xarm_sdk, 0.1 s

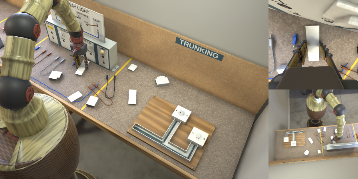R 593 307 27, 1 0 -100, 36 -93 0, 44. Base. Camera -166 -656 1176, 53 38 -76, 60 -80 3
arm.set_servo_cartesian([593.2, 307.0, 26.5, 179.7, -0.4, 21.1])
arm.set_gripper_position(284)
base.move(0.0, 0.0, 0.0)

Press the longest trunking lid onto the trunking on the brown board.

arm.set_servo_cartesian([592.7, 307.2, 40.7, 179.7, -0.6, 21.1])
arm.set_gripper_position(224)
base.move(0.0, -0.1, 0.0)
